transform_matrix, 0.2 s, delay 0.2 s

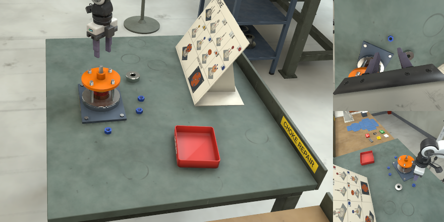R 726 24 119, 1 0 -100, 88 47 0, 48. Base. Camera 327 -1217 896, 38 68 -62, 90 -42 10
matrix: -0.469 0.883 0.006 0.726 0.883 0.469 -0.001 0.024 -0.004 0.004 -1.000 0.119; gripper: 0.048
base: 0.000 0.000 0.000

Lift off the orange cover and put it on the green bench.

matrix: 0.086 0.996 -0.002 0.703 0.996 -0.086 -0.008 -0.044 -0.008 -0.001 -1.000 0.189
